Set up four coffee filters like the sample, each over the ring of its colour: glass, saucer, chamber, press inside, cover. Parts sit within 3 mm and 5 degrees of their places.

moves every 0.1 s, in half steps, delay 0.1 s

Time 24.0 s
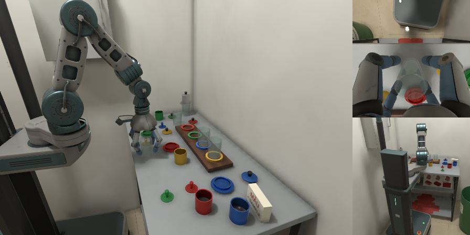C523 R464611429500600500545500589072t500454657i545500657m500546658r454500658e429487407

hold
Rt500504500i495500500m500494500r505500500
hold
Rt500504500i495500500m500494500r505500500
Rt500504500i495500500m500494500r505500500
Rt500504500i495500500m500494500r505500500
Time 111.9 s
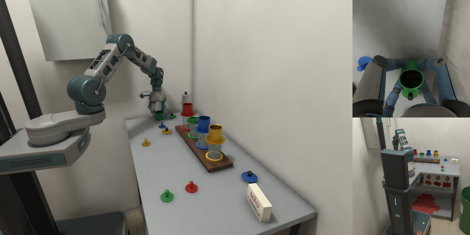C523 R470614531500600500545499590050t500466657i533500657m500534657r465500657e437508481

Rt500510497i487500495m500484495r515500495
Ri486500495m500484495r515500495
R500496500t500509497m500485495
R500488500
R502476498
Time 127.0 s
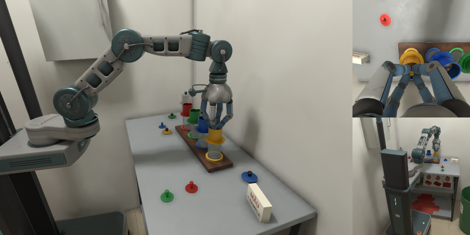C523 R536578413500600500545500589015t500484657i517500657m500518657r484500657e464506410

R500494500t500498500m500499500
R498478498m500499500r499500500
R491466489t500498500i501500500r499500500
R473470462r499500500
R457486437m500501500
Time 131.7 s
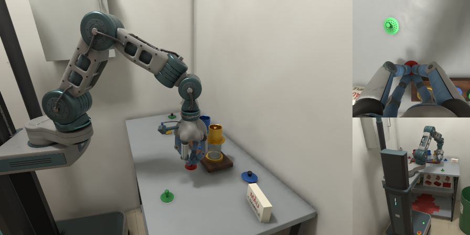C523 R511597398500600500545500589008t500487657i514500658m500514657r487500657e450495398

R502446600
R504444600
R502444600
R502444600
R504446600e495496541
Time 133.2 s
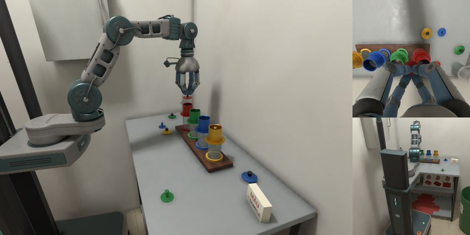C523 R513563476500600500545500589008t500487657i514500658m500514657r487500657e450497441

R502552550
R502544520
R500526502
hold
hold
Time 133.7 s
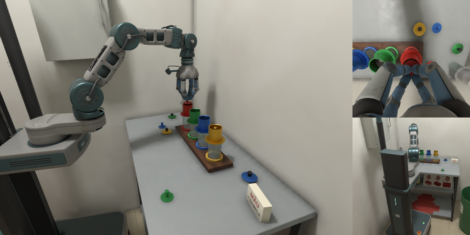C523 R513572483500600500545500589008t500487657i514500658m500514657r487500657e452499446

hold
hold
R500502500
R500506498
R500510498
R500510500
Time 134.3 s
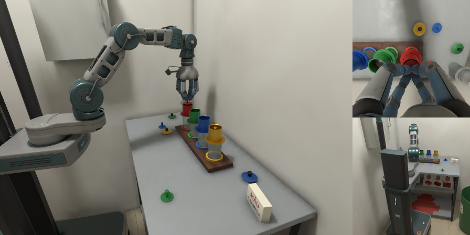C523 R513573483500600500545500589008t500487657i514500658m500514657r487500657e452499445

R500510500
R500512500
R500512500
R500512500
R500512500
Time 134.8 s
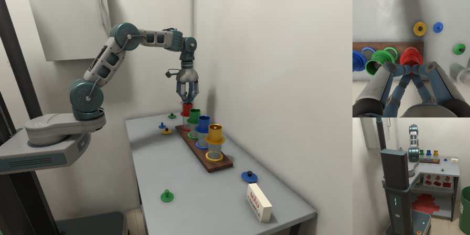C523 R513576483500600500545500589008t500487657i514500658m500514657r487500657e452500446

R500512498t500508496
R500510500
R500510500
hold
hold
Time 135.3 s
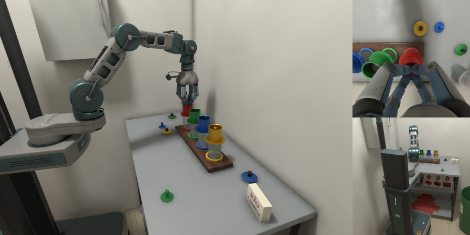C523 R513579483500600500545500589008t500487657i514500658m500514657r487500657e453500446

hold
Rt500505497i488500494m500489494r512500494
Rt500502499i497500498m500497498r503500498
Rt500499500i501500500m500501500r499500500
Rt500497500i503500500m500503500r497500500
Rt500497500i503500500m500503500r497500500
hold
Ri502500500r497500500
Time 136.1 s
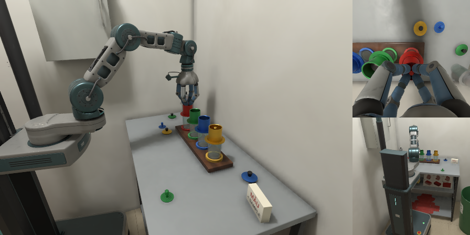C523 R513579483500600500545500589015t500484657i517500658m500517657r484500658e453500446

Rt500499500r498500500
R500496500
R500482500
R492468503
R469462517
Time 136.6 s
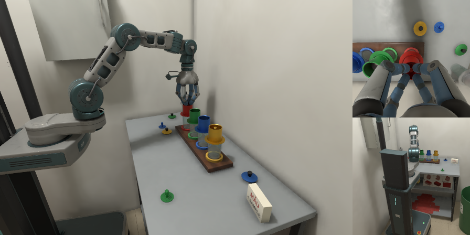C523 R513576483500600500545500589017t500482657i518500658m500518658r482500658e452499445

R444472531500498500500
R427504540t500499501
R421536541
R423556541
R423562541
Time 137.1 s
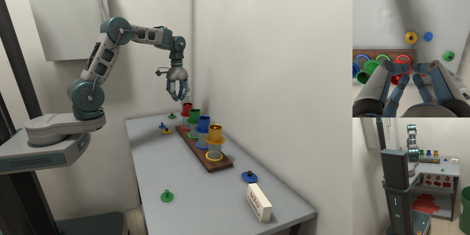C523 R497577491500600500545500590018t500481658i518500658m500518658r481500658e442494447

R425566540
R431568536
R442574531
R454574524
R471562514
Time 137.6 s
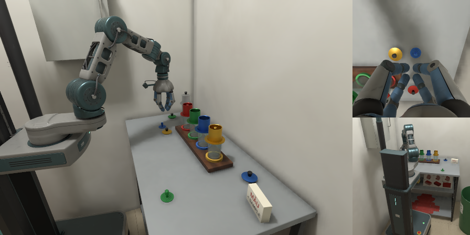C523 R480596501500600500545500590018t500481658i518500658m500518658r481500658e438495455

R486542505
R496522502
hold
R500500500
hold
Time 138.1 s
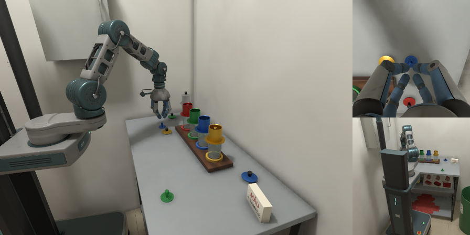C523 R477603502500600500544500590018t500481658i518500658m500518658r481500658e439496457

hold
hold
R500510500t500496500i504500500m500505500r496500500
R500522500
R500538500m500504500e513520507
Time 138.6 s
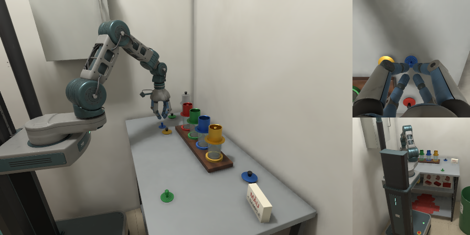C523 R477606502500600500545500590024t500478658i521500658m500521658r479500658e440497458

R500546500
R502540498
R500528500
R500516500
hold
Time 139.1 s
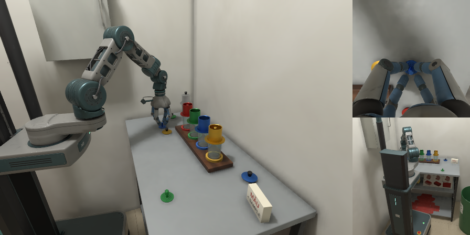C523 R477614502500600500545500590026t500477658i522500658m500523658r478500658e443501460

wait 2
Rt500506500i494500500m500495500r506500500
hold
Rt500506500i494500500m500495500r506500500
Rt500506500i494500500m500495500r506500500
Rt500506500i494500500m500495500r506500500
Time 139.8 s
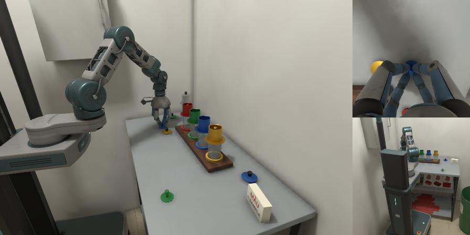C523 R477614502500600500544500590015t500484658i516500658m500518658r483500658e443501460

Rt500506500i494500500m500495500r506500500
Rt500502499i497500499m500498499r503500499
Rt500506496i491500495m500492496r509500495
Rt500509494i486500491m500487492r515500491
Rt500511494i483500490m500484491r517500490
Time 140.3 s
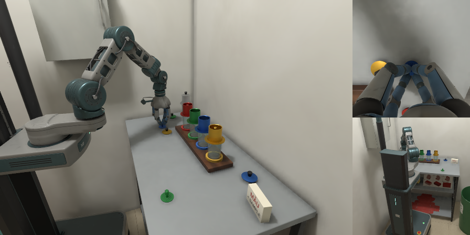C523 R477614502500600500544500590009t500487658i513500658m500515658r486500658e443501460

hold
R500496500
R500486500
R500474498
R503454494
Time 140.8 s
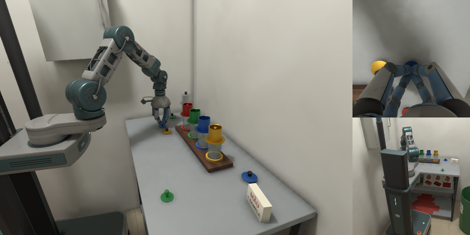C523 R477613502500600500545500590007t500488657i513500658m500514657r487500658e442500459

R511428485
R524410472
R533408457
R542416446
R549426438
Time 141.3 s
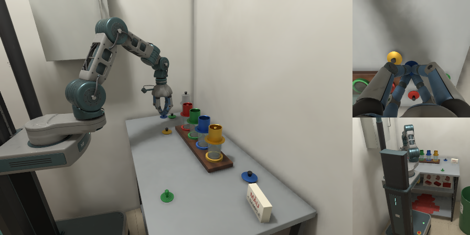C523 R482592495500600501544499590007t500488657i513500658m500514657r487500658e438492447

R555434433
R558440429
R560448425
R562452423
R562456421
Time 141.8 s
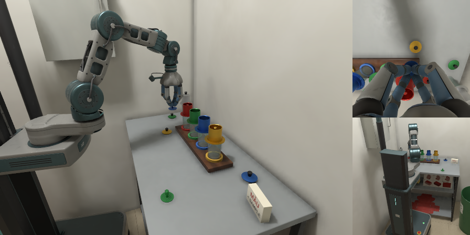C523 R497576477500600500544500590007t500488657i513500658m500514657r487500658e441491435

R564460420
R563464418
R565466418
R565470418
R565476416
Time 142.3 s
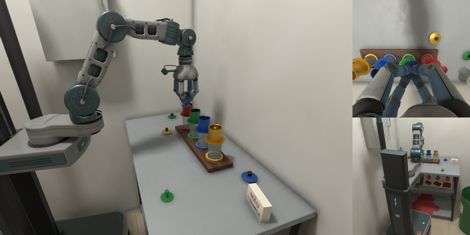C523 R514566455500600500544500590007t500488657i513500658m500514657r487500658e449494427

R563494418
R560518425
R545534444
R524540470
R507532491
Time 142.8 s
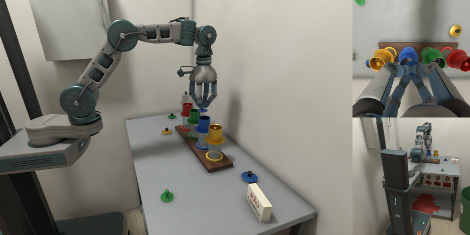C523 R528569437499600500544500590007t500488657i513500658m500514657r487500658e458500422

hold
hold
hold
hold
R500502500
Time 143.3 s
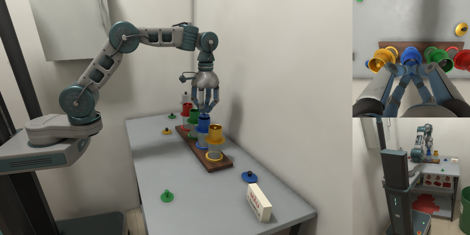C523 R529572437500600500544500590007t500488657i513500658m500514657r487500658e458500422

R498504498
R498508498
R498510498
R500510500
R500510500
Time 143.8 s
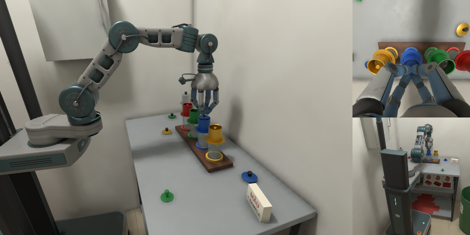C523 R528574436500600500544500590007t500488657i513500658m500514657r487500658e458500421

R500512500
R500512500
R500512500
R500510500
R500510500
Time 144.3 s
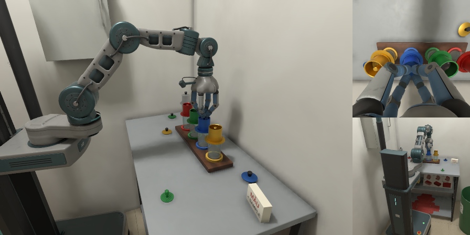C523 R529577436500600500544500590007t500488657i513500658m500514657r487500658e459501421

R500512500
hold
R500504500
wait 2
Rt500509496m500486493
Rt500504498i492500496m500493497r508500496
Rt500499500i501500500m500501500r499500500
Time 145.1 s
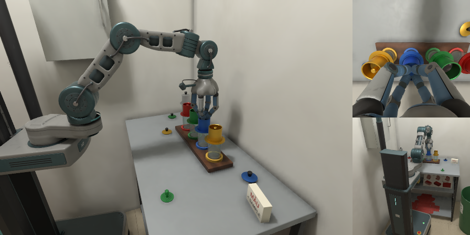C523 R529579436500600500545500590008t500488658i513500658m500514657r487500658e459501421

Rt500498500i502500500m500502500r498500500
Rt500496500i504500500m500504500r496500500
Rt500496499i504500499m500504499r496500499
hold
Rt500498500i502500500m500500499
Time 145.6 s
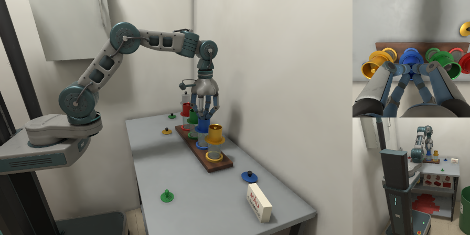C523 R529579436500600500545500590017t500483657i517500658m500519657r482500658e459501421

Rm500499500r499500500
R498488498
R498470498
R486464477
R469470446
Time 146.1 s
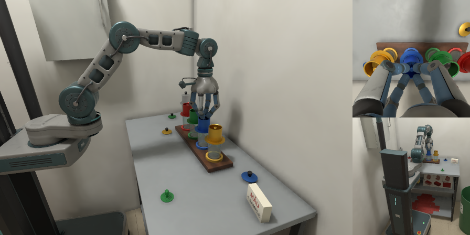C523 R528575436500600500544500590018t500482657i519500658m500518657r481500657e457499420

R455490419
R450516408
R448538408
R448544410
R446544408e465486443
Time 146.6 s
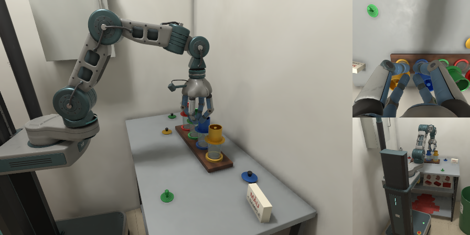C523 R516577414500600500544500590018t500482657i519500658m500518657r481500657e446492407

R446542408
R448544408500502500500
R448544410
R448544410
R448544408
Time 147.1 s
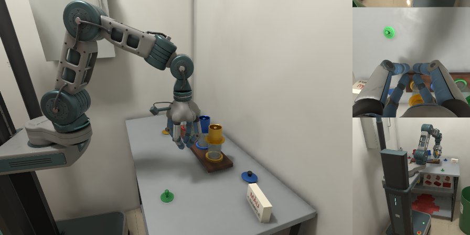C523 R502589390500600500545499589018t500482657i519500658m500518657r481500657e438490393

R448544410
R451544414
R460542431
R474538458
R488526481
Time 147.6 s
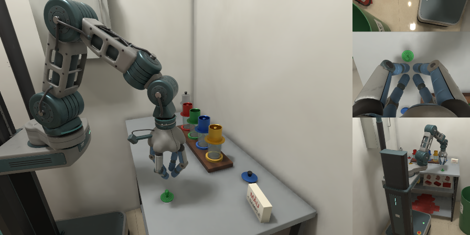C523 R491601369500600501545499589018t500482657i519500658m500518657r481500657e436491383

hold
hold
hold
hold
R502512500t500496500i504500500m500504501r496500500
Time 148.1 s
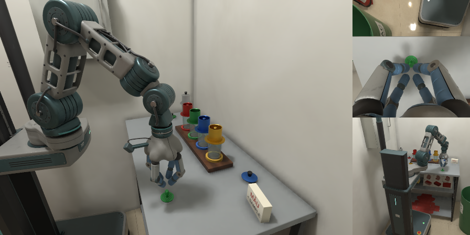C523 R490603368500600500545500589018t500482657i519500658m500518657r481500657e436491382

R502524500
R500538500
R500546500m500502500
R500542500
R500530500
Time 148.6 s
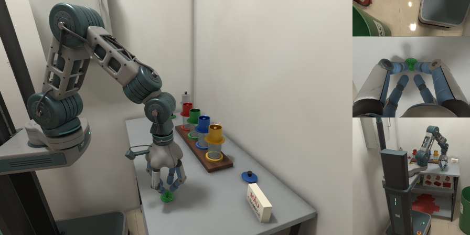C523 R490612368500600500545500589025t500478657i522500658m500522658r477500657e442495381

R498514500
hold
R500500500
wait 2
Rt500505500i494500500m500495500r505500500
hold
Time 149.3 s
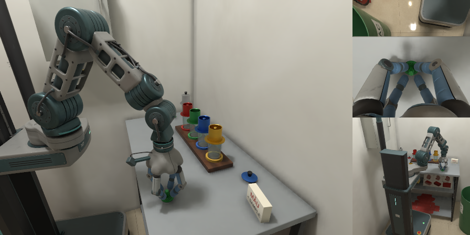C523 R490615368500600500545500589021t500480658i520500658m500521658r479500657e443495380

Rt500505500i494500500m500495500r505500500
Rt500505500i494500500m500495500r505500500
Rt500505500i494500500m500495500r505500500
Rt500505500i494500500m500495500r505500500
Rt500501499i498500499m500498499r501500499
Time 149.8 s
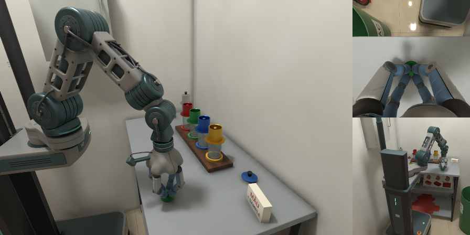C523 R490614368500600500545500589010t500486658i514500659m500515658r485500658e443495380

Rt500504497i492500495m500493496r507500496
Rt500508495i487500492m500487493r513500493
Rt500510494i484500490m500484491r516500491
R500498500i485500492m500485492r515500492
R500496500t500509496
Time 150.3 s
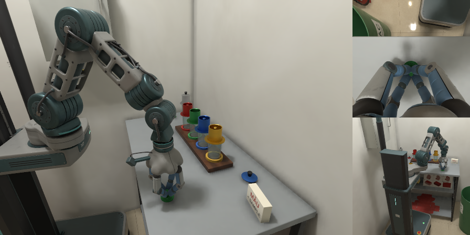C523 R490614368500600500545500589008t500487656i512500657m500514657r486500657e443495380

R502488502
R502474506
R508460525
R517448555
R527444580
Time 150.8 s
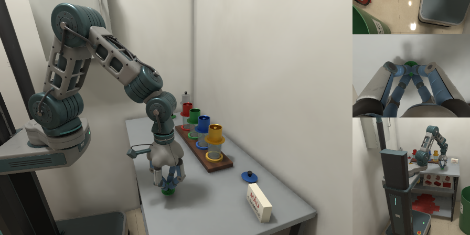C523 R492606373501600500545500589008t500487657i512500657m500514657r486500657e440492385

R532444592
R534446595500500502500
R532448596
R532448596
R532448596
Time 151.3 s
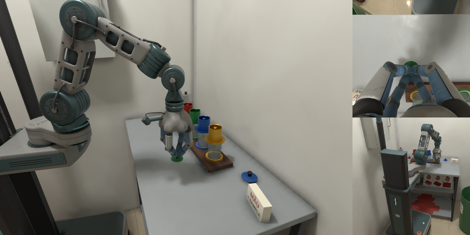C523 R500592398500600500545500589008t500487657i512500657m500514657r486500657e438489399

R534448595
R534448595
R532448596
R532448596
R532448596
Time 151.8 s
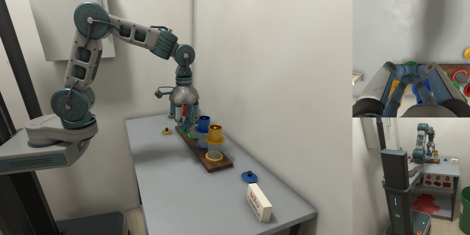C523 R509578423500600500545500589008t500487657i512500657m500514657r486500657e441489411

R534448595
R534450595
R534454597
R534472597
R534496595
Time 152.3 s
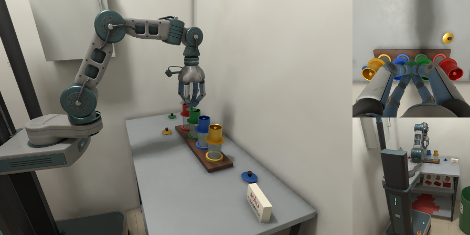C523 R518566452500600500545500589008t500487657i512500657m500514657r486500657e449494426

R526520574
R513534541
R505532514
hold
R500504500
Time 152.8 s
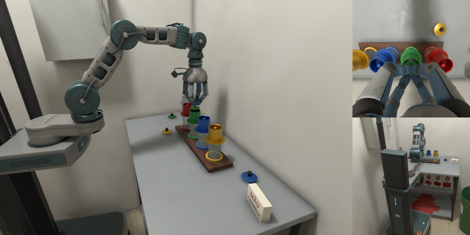C523 R521572460500600500545500589008t500487657i512500657m500514657r486500657e454498433

hold
hold
hold
R498504500
R498508500502500498500
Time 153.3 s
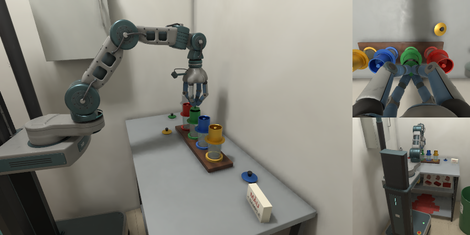C523 R521572460500600500545500589008t500487657i512500657m500514657r486500657e454498433

R498510500
R498510498
R500512500
R500512500
R500512500
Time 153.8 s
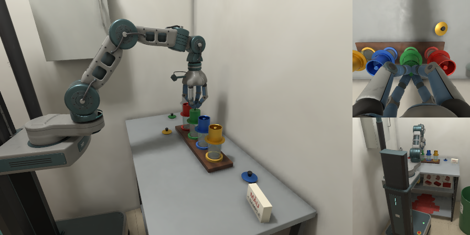C523 R521575460501600501545499589008t500487657i512500657m500514657r486500657e454498432

R500510500
R500512500t500508496m499485492r515500492
R500512500
R500510500
R500506500
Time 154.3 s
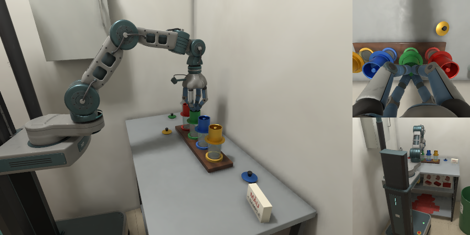C523 R521578460501600501545499589008t500487657i512500657m500514657r486500657e455498433

hold
hold
Rt500507497i488500494m499488494r512500494
Rt500502499i496500498m500495498r505500498
Rt500499500i501500500m500501500r499500500
Rt500497500i503500500m500503500r497500500
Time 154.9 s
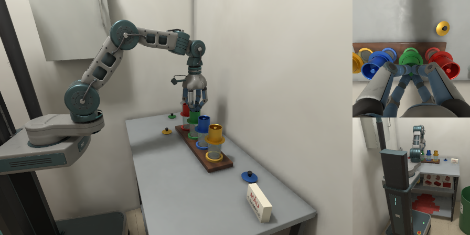C523 R521578460501600501545499589009t500487657i513500658m500514658r485500657e455499433

Rt500497500i503500500m500503500r497500500
hold
Rt500498500i503500500
Rm500501500
hold
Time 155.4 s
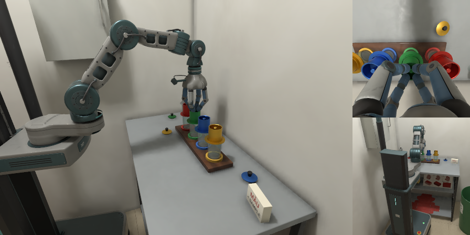C523 R521578460501600501545499589016t500483657i517500658m500518658r482500658e455499433

R500484500t500499500
R499468508
R502468542
R505482582500500498500
R505496608
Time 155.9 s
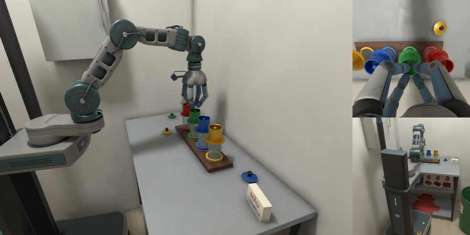C523 R521573465501600501545499589017t500482657i518500658m500518658r482500658e455500438

R503500612502500496500
R505502612
R505506614
R505522612500500496500
R505538606
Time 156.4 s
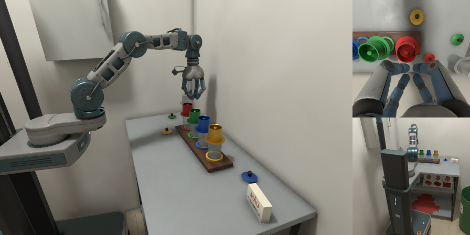C523 R522574495503600501545497589017t500482657i518500658m500518658r482500658e459512458

R504560590502500496500
R504584572
R504598546502500496500
R502600528
R501582514
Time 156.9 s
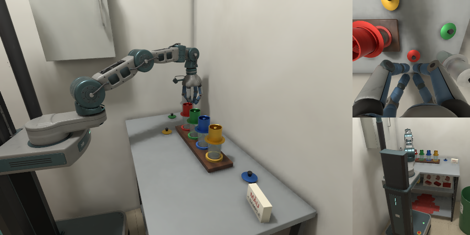C523 R523593514505600502545496589017t500482657i518500658m500518658r482500658e461527471

R502560506
R502532500502500498500
hold
hold
hold
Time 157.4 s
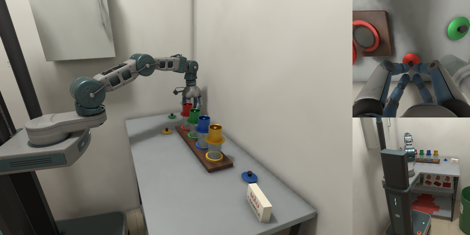C523 R523604515506600502545495589017t500482657i518500658m500518658r482500658e461529471

hold
R500510500t500494500i506500500m500506500r494500500
R500522500
R500538500
R500548500
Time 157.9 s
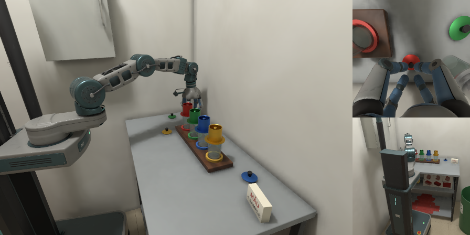C523 R523608516506600502545495589028t500476657i523500658m500523658r477500658e462530471

R500544500
R500530500i501500500
R500514500
hold
hold
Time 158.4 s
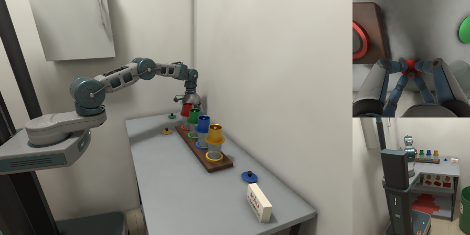C523 R523615516506600502545495589029t500476657i525500658m500524658r476500658e463533472

hold
Rt500505500i494500500m500494500r505500500
hold
Rt500505500i494500500m500494500r505500500
Rt500505500i494500500m500494500r505500500
Rt500505500i494500500m500494500r505500500
Rt500505500i494500500m500494500r505500500
